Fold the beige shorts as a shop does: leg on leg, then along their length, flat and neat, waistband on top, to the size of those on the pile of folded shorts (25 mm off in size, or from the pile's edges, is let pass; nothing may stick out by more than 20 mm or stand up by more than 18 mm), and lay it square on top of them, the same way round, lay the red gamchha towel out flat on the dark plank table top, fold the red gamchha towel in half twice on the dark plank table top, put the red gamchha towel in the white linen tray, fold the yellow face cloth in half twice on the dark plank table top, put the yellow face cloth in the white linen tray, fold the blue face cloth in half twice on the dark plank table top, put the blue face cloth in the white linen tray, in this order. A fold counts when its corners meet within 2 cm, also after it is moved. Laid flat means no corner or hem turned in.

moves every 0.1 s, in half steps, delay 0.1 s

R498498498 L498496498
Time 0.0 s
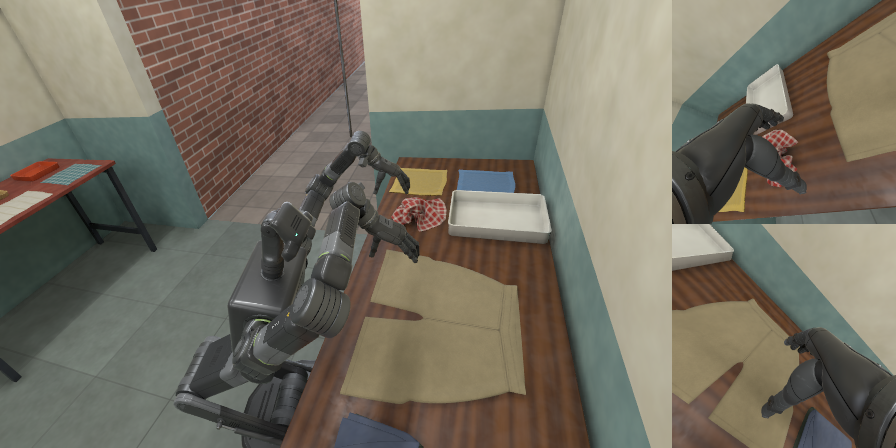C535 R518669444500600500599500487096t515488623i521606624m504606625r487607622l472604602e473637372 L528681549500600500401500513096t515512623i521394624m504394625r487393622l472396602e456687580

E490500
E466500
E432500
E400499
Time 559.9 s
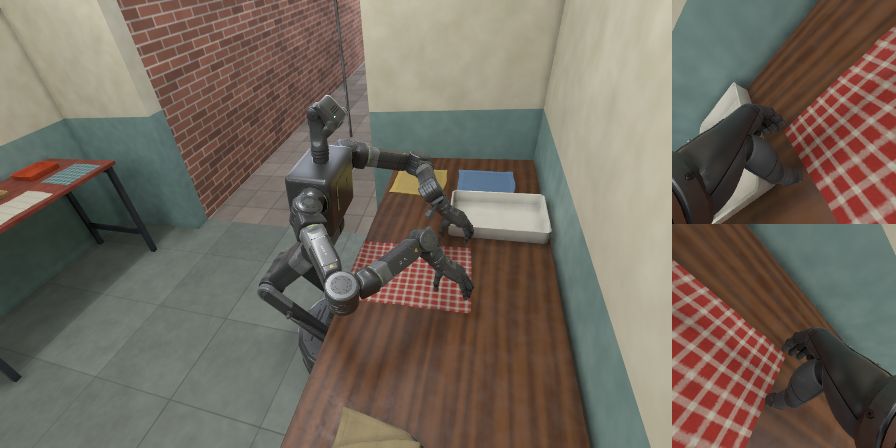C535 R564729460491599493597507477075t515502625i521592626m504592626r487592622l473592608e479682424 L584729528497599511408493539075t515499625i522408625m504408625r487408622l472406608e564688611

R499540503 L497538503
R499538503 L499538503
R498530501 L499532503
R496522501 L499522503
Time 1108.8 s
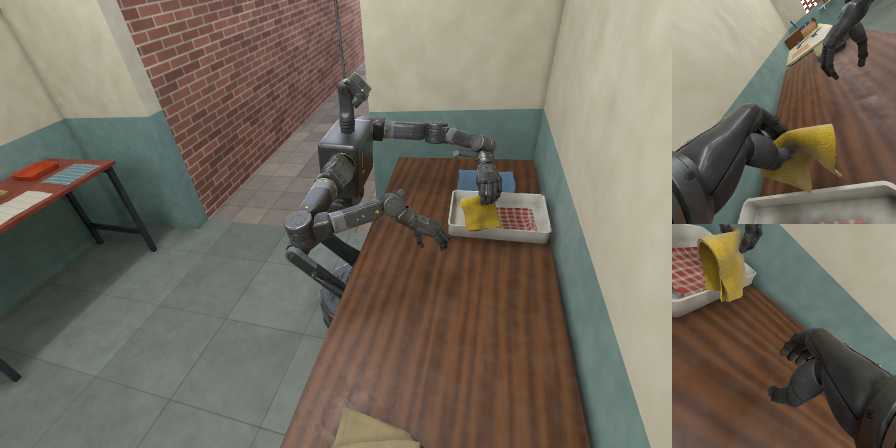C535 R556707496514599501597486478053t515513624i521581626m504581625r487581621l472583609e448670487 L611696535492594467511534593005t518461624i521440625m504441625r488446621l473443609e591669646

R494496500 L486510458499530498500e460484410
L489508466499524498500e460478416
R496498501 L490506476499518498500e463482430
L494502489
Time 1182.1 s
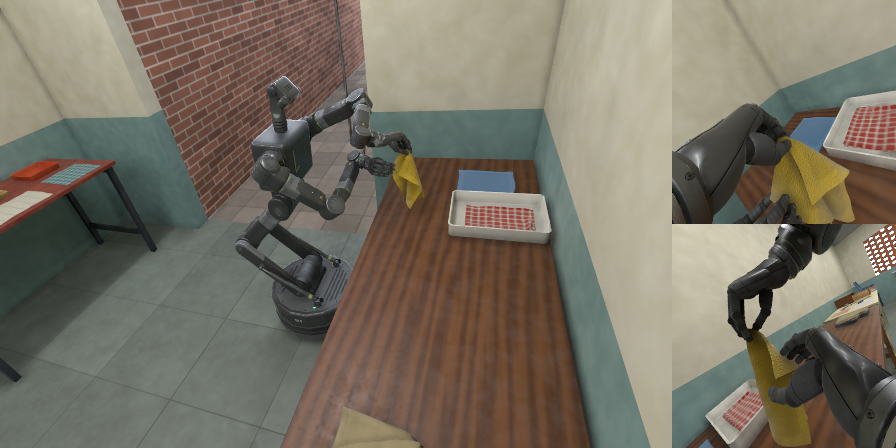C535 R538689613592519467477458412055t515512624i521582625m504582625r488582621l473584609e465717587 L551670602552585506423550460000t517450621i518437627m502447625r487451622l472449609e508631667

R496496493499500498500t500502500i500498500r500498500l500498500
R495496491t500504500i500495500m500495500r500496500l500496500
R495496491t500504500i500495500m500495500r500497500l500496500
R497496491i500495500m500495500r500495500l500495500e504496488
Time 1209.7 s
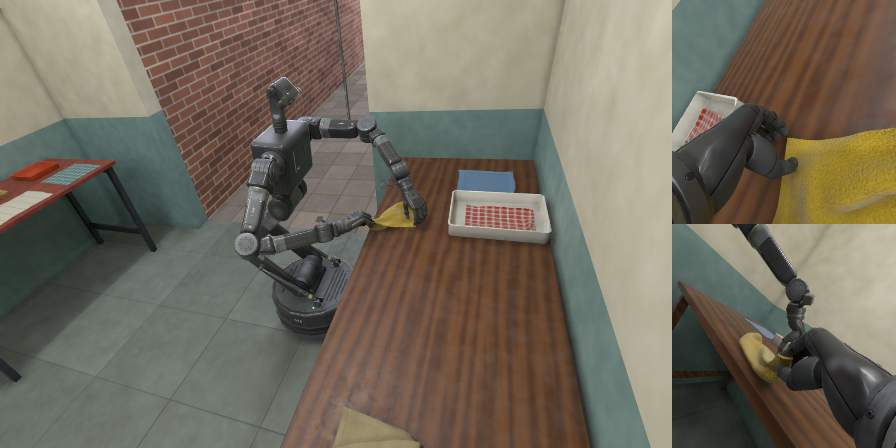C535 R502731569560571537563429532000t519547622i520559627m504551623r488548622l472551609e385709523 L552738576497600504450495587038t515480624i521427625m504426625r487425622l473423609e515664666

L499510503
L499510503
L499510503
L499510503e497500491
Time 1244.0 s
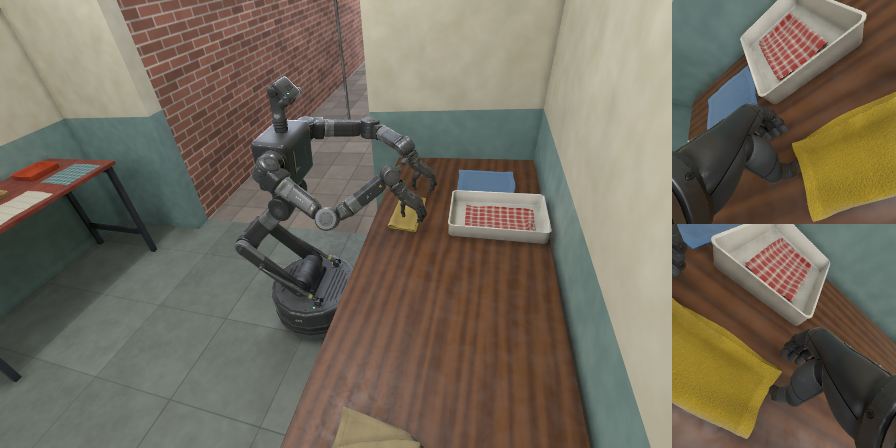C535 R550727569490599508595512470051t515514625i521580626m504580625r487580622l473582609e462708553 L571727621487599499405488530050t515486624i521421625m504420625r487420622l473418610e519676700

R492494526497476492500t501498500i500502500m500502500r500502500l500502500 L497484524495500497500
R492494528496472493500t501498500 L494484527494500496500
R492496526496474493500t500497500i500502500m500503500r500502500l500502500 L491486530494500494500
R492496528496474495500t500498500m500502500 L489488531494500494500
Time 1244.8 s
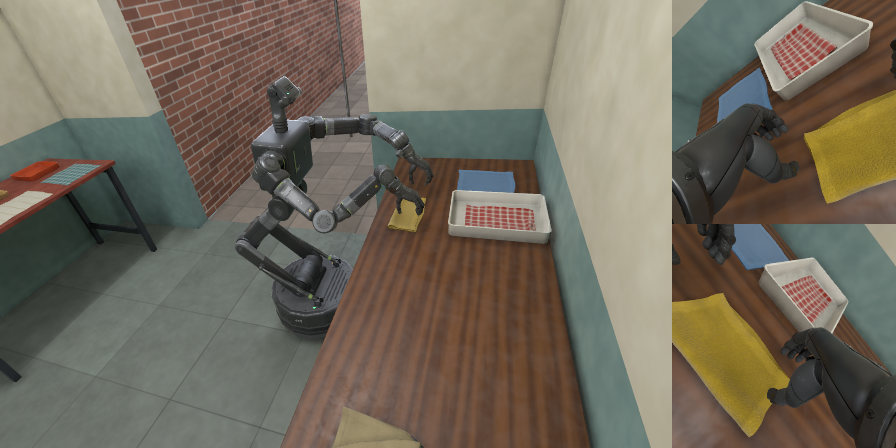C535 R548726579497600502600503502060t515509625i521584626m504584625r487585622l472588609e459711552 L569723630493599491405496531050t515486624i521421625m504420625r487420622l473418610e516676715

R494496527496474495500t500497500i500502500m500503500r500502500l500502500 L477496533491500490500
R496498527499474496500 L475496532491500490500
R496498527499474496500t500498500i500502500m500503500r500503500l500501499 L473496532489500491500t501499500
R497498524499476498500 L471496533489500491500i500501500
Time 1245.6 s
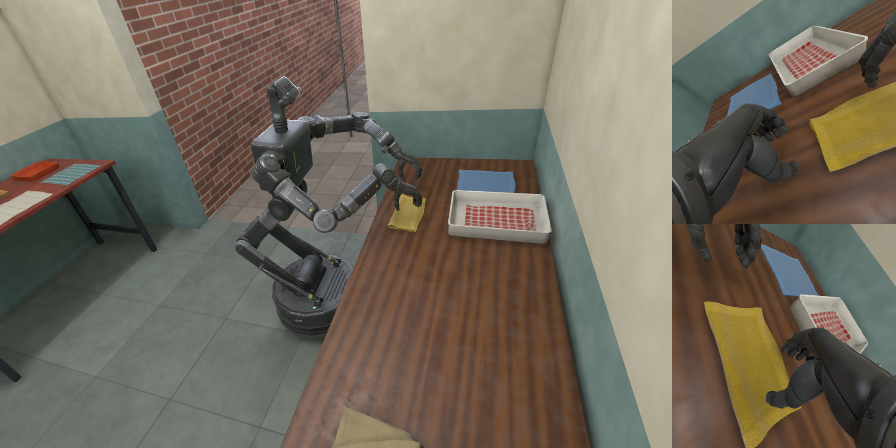C535 R548726589501600499593500536070t515505625i521589626m504590625r487590622l472591609e460711553 L560722643506597477406513531048t515485624i521422625m504421625r487421622l473419610e506680737

R498514526499474498500t500497500i500502500m500502500r500503500l500503499 L440510541487502485500t500499500r500501500
R500516525499476498500r500502500 L434512543484502484500
R500518525499476498500t500498500i500502500m500502500r500502500l499504498 L428514543484502482500
R500520525499476498500m500502500 L424516544484504482500
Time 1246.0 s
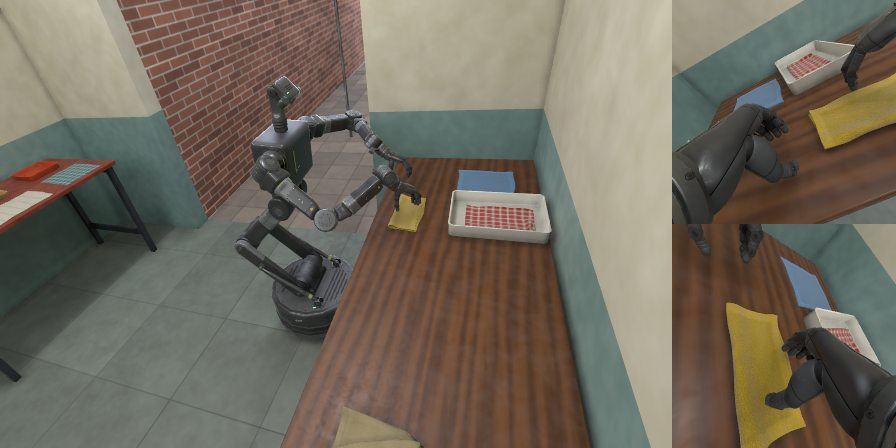C535 R548729594502600497586499552075t515502625i521591626m504592625r487593622l473593608e461711555 L549724651515593468408525530048t515485624i521422625m504421625r488421622l473419610e496681750

R499522522497476499500t500498500i500502500m500502500r500502500l500502499 L423516542484504482500l500501500
R499520517498480501500t500499500 L434514537487504485500i500501500m500501500
R498512513500486500500 L450510527490502489500
R498506507 L473506513494502494500
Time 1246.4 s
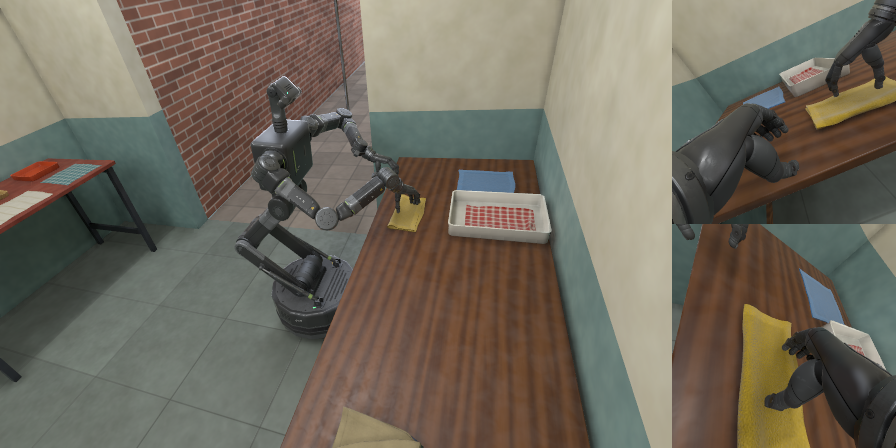C535 R548734599503600496576500565079t515499625i521594626m504594625r487595622l473593608e462711557 L535728659525587458412539528047t515484624i521422625m504421625r488421622l473419610e482680762

R499502503
hold
hold
hold
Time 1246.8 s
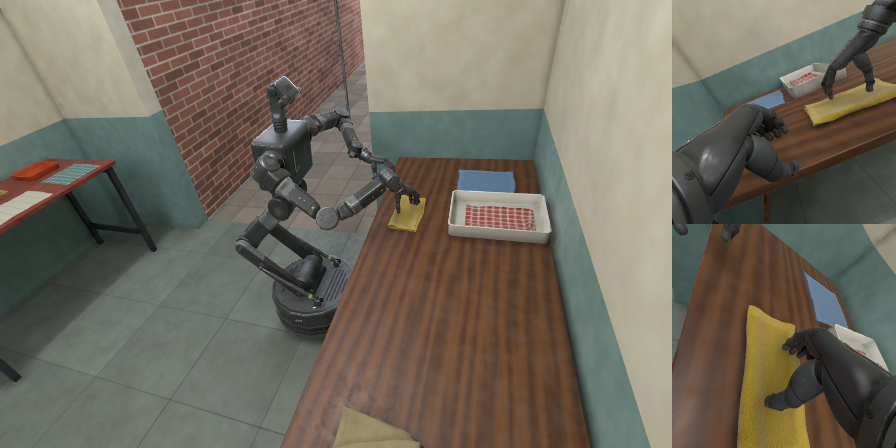C535 R548735600503600497574500567079t515499625i521594626m504594625r487595622l473593608e462711557 L532729661527585455414542528047t515484624i521422625m504422625r488421622l473420609e479680764

hold
hold
R497496497
hold
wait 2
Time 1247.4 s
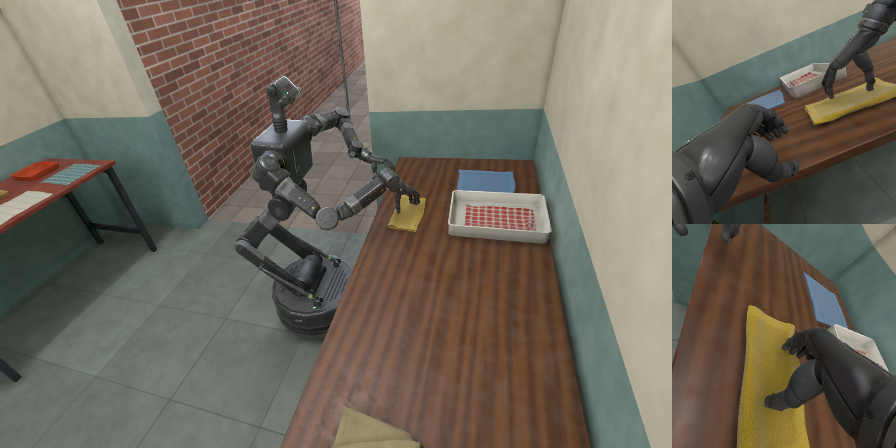C535 R548735600503600497575500567079t515499625i521594626m504594625r487595622l473593608e462711557 L532729661527585455414542528047t515484624i521422625m504422625r488421622l473420609e479680764

hold
R497502499
R497504499
R497508499
R499508498
R499510498498498501500
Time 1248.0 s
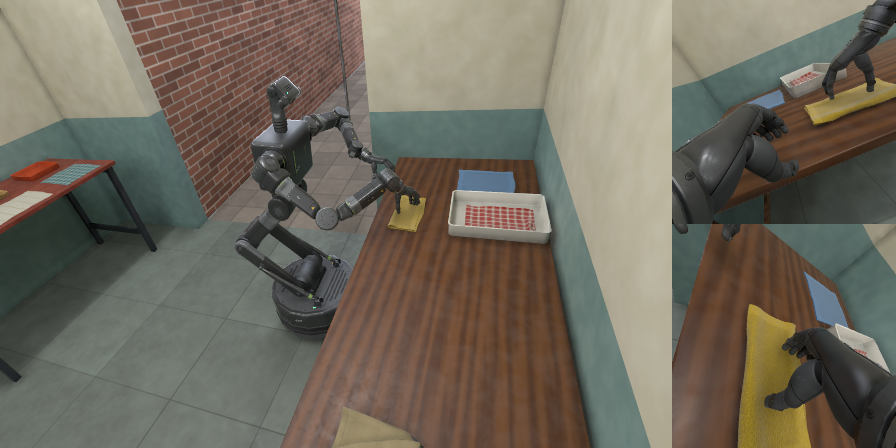C535 R548736600503600497575500567079t515499625i521594626m504594625r487595622l473593608e462711557 L532729661527585455414542528047t515484624i521422625m504422625r488421622l473420609e479680764

R498510501
R498510501
R497510499499500498500
R497510499
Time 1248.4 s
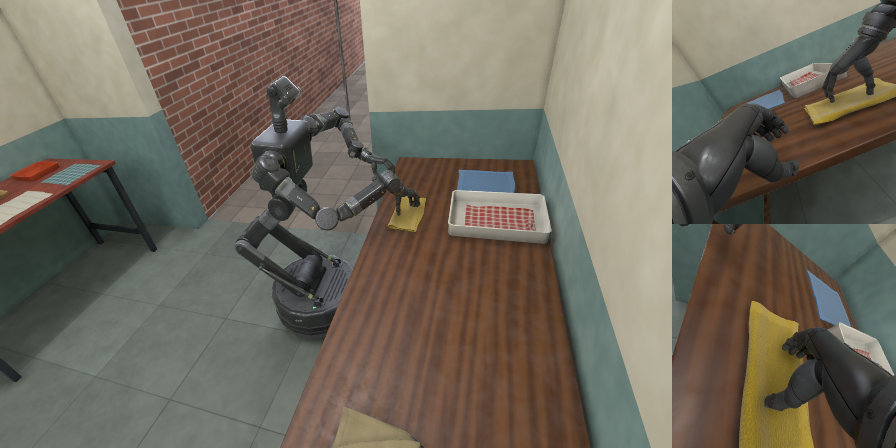C535 R548738600503600496574500567079t515499625i521594626m504594625r487595622l473593608e461712558 L532729661527585455414542528047t515484624i521422625m504422625r488421622l473420609e479680764

R497510499
R499510498
R499510498
R497508499
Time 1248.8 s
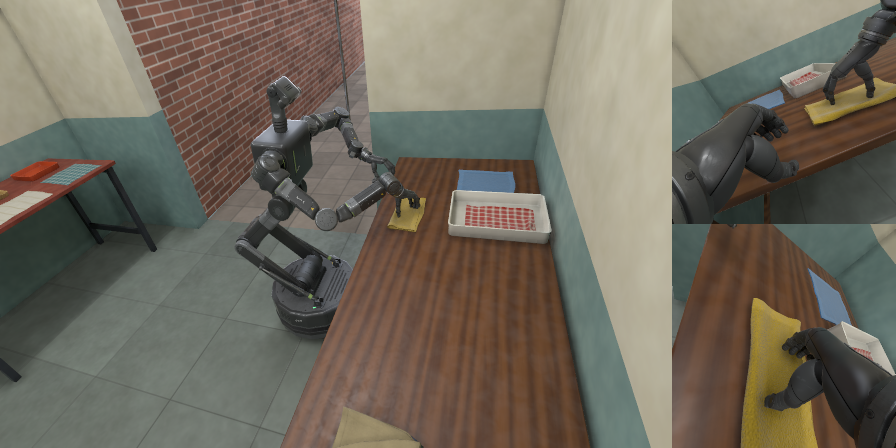C535 R548740600504600496574500567080t515499625i521594626m504594625r487595622l473593608e461713558 L532729661527585455414542528047t515484624i521422625m504422625r488421622l473420610e479680764

R497498499
Ri500501499
hold
Rm500501500
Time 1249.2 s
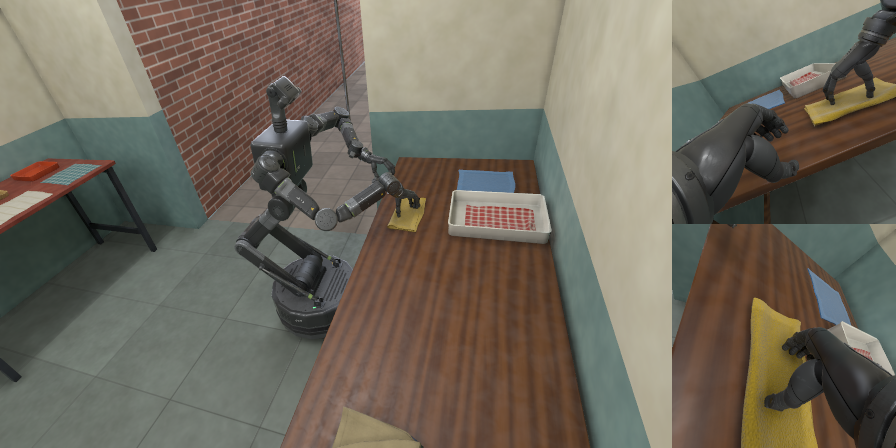C535 R548740600504600496574500567080t515499625i521594626m504594625r487595622l473593608e461713558 L532729661527585455414542528047t515484624i521422625m504422625r488421622l473420609e479680764

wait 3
R497500499500504500500
R497500499500510500500
R497502499500516500500i500500501
R499502498500520500500
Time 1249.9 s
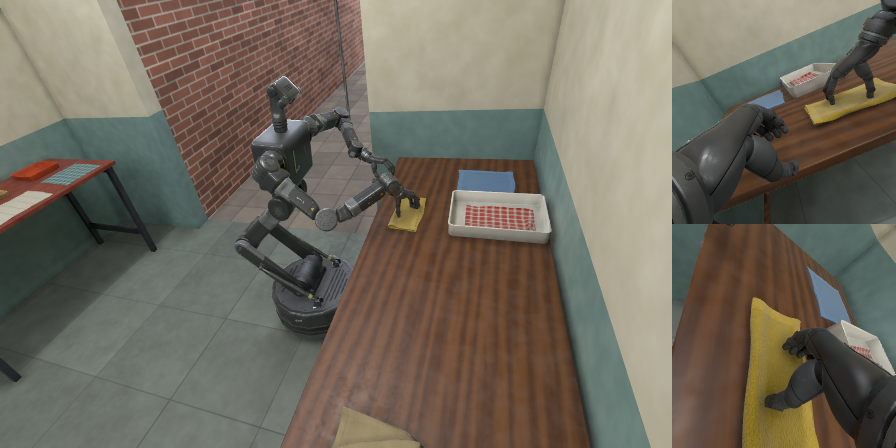C535 R548740600504600496576500565080t514499625i521594625m504594625r487595622l473593608e460713558 L532729661527585455414542528047t515484624i521422625m504422625r488421622l473420609e479680764

R500502500500522500500
R498502501500522500500t502501499
R498502501500522500500m500500501
R497502499500522500500
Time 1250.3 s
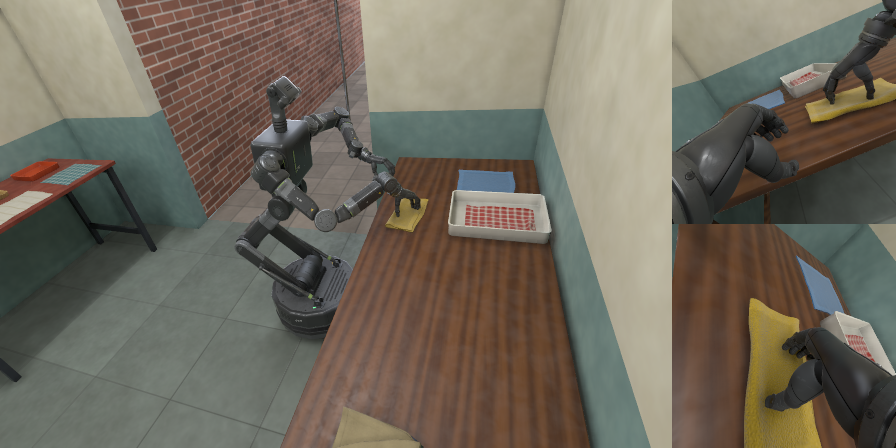C535 R548740600503600496584500554080t514500624i521594626m504595625r487595622l473593608e460715559 L532729661527585455414542528047t515484624i521422625m504422625r488421622l473420609e479680764

R497502499500522500500t502500500
R497502499499522503500m500499500
R497502499499522503500
R496502499500524500500t501499501m499498500
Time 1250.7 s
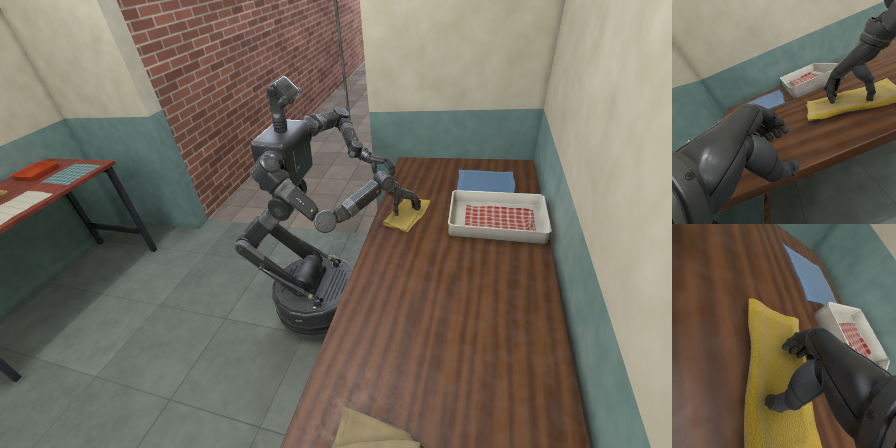C535 R548740600503600495591500542080t515500624i521594626m504595626r487595622l473593608e459716560 L532729661527585455414542528047t515484624i521422625m504422625r488421622l473420609e479680764

R496502499500522500500
R496504499500522500500
R496502499499522503500i499499499
R496502499501524502500
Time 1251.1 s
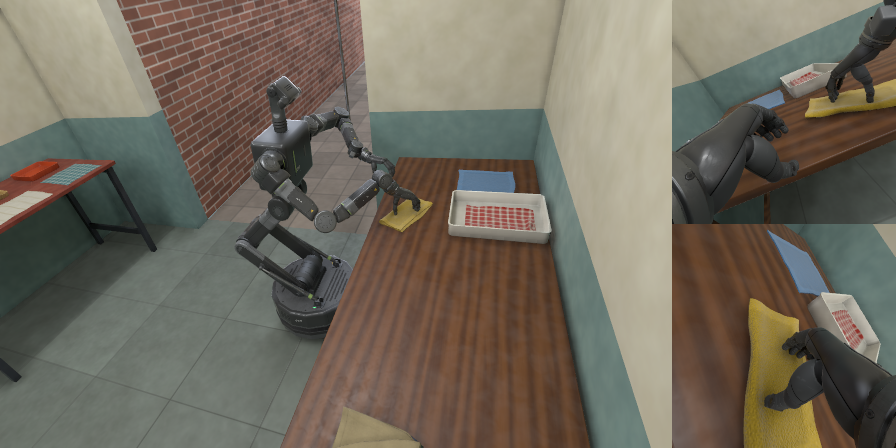C535 R548740601502600495596499528080t515499624i521594626m504594626r487595622l473594608e458718562 L532729661527585455414542528047t515484624i521422625m504422625r488421622l473420609e479680764

R496502499501524502500
R496504499500522500500m500499500
R494502500500522500500
R494502500500522500500
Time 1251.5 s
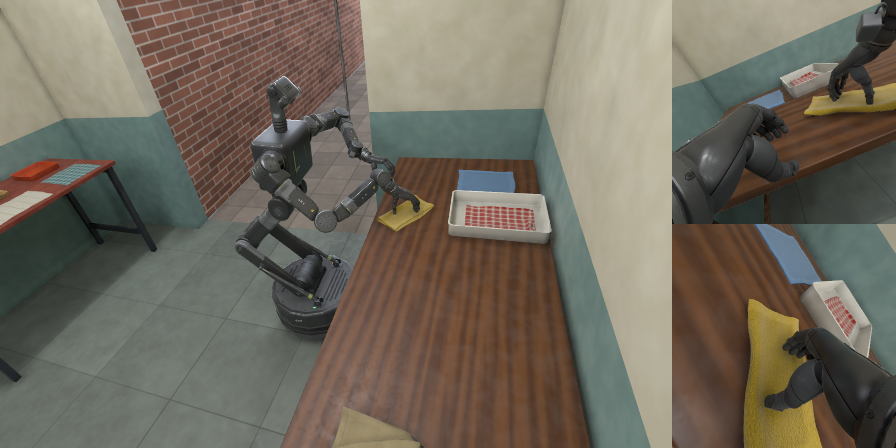C535 R547740601501600495599500513080t515499625i520594625m504594626r487595622l473594608e458719564 L532729661527585455414542528047t515484624i521422625m504422625r488421622l473420609e479680764

R494504500501524502500
R494502500499524503500i500501501
R494502500499522503500t502500500
R494502500500522500500i501500501
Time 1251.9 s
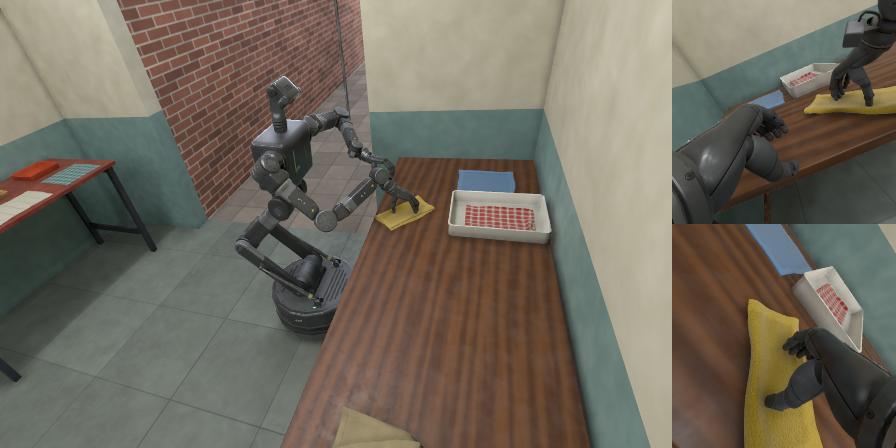C535 R547740601500600495600500498080t515499625i520594625m504594625r487595622l473594608e458720567 L532729661527585455414542528047t515484624i521422625m504422625r488421622l473420609e479680764

R494504500500522500500m500500499
R492504501500524500500
R492502501501524502500i500499500
R492502501501522502500
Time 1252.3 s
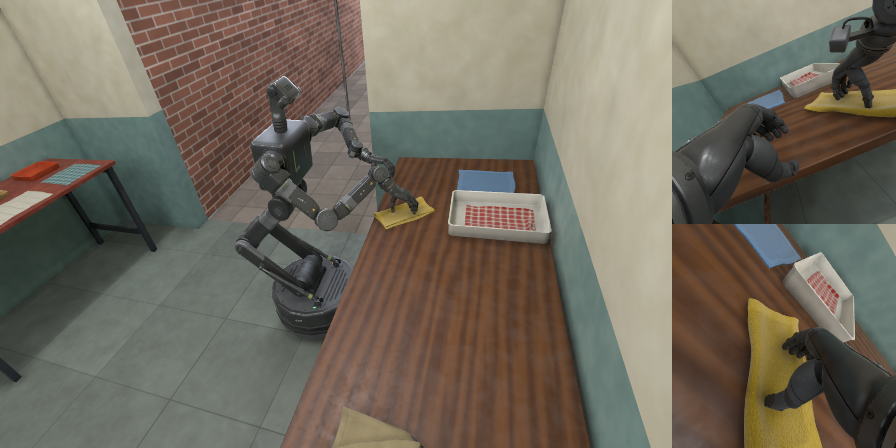C535 R546740601500600495599500484080t515500624i522595626m504594625r487595622l473594607e458721570 L532729661527585455414542528047t515484624i521422625m504422625r488421622l473420609e479680764

R492504501501522502500m500499501
R492504501500522500500
R491502499500522500500i499499500
R489502499500522500500i499499499
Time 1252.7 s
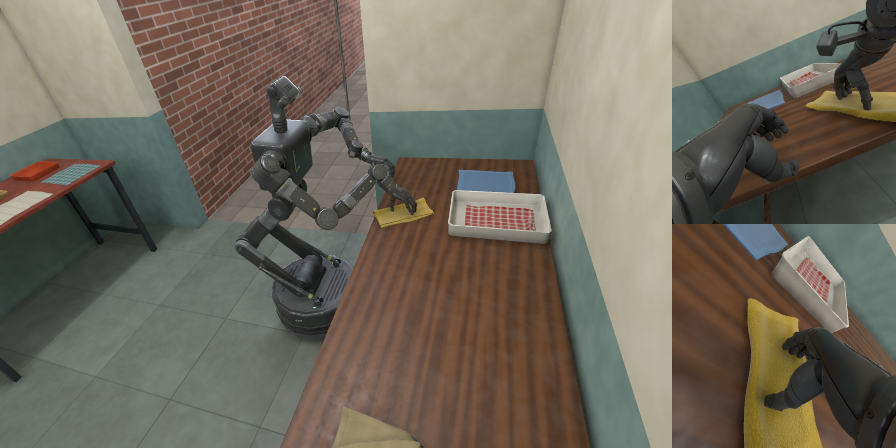C535 R545740602499600495595500470080t515500625i522594626m504594625r487595622l473594607e459721573 L532729661527585455414542528047t515484624i521422625m504422625r488421622l473420609e479680764

R490504501501524502500
R491504503501524502500
R492502501501522502500t501499500
R490502501500522500500
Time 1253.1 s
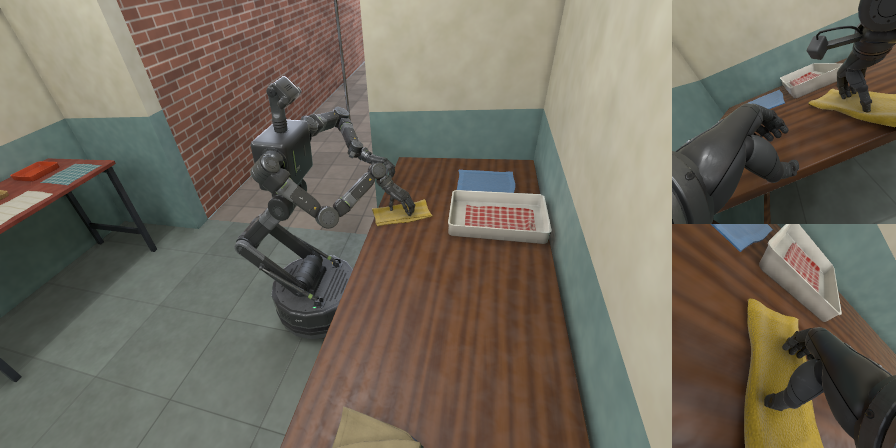C535 R543740602498600495590500455079t515500625i521594625m504594625r487595622l473594607e459722577 L532729661527585455414542528047t515484624i521422625m504422625r488421622l473420609e479680764

R490502501500522500500
R490502501501522502500
R490502501501522502500i500500501
R490502501500524500500
